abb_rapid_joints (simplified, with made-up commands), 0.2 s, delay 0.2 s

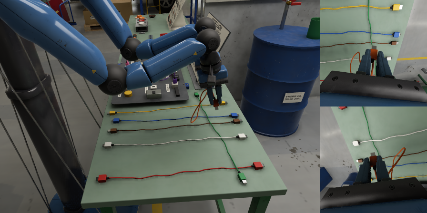R joints -22 32 80 -4 -101 -77, 614 -11 176, 19 1 -98, -97 -14 -19, 18. L joints -12 26 89 1 -108 -77, 596 104 179, 13 -5 -99, 99 1 13, 18. Torso joints 801. Base. Camera 521 -730 634, -13 82 -56, 99 13 -4
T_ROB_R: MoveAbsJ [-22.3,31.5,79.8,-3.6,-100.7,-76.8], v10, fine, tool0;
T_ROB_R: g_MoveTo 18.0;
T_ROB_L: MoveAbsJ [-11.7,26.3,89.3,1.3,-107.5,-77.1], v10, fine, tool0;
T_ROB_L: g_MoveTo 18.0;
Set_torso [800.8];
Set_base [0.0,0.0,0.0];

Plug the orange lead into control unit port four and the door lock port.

T_ROB_R: MoveAbsJ [-23.3,33.2,81.3,-2.4,-108.7,-67.8], v40, fine, tool0;
T_ROB_R: g_MoveTo 0.0;
T_ROB_L: MoveAbsJ [-8.6,30.4,86.1,-1.0,-110.3,-81.3], v100, fine, tool0;
T_ROB_L: g_MoveTo 0.0;
Set_base [-0.1,0.1,0.0];
